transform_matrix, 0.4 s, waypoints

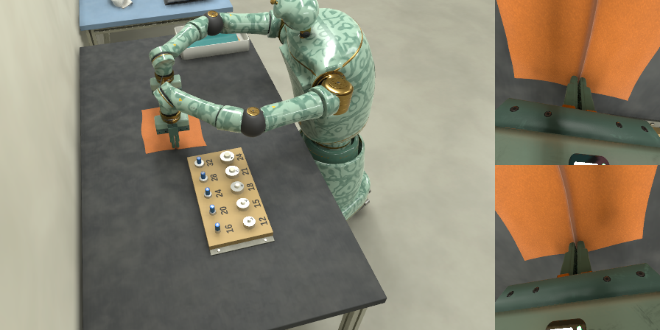R 678 -79 14, 0 1 -100, 100 -4 0, 3. L 688 143 14, 0 0 -100, -100 4 0, 3. Base. Camera 732 1299 1078, -18 -67 -72, -97 26 0
right matrix: 0.044 0.999 -0.004 0.678 0.999 -0.044 0.007 -0.079 0.007 -0.004 -1.000 0.014; gripper: 0.003
left matrix: -0.044 -0.999 0.001 0.688 -0.999 0.044 0.001 0.143 -0.001 -0.001 -1.000 0.014; gripper: 0.003
base: 0.000 0.000 0.000

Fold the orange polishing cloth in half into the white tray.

right matrix: 0.044 0.999 -0.005 0.679 0.999 -0.044 0.007 -0.079 0.007 -0.005 -1.000 0.016; gripper: 0.000
left matrix: -0.044 -0.999 0.001 0.688 -0.999 0.044 0.001 0.143 -0.001 0.000 -1.000 0.017; gripper: 0.000
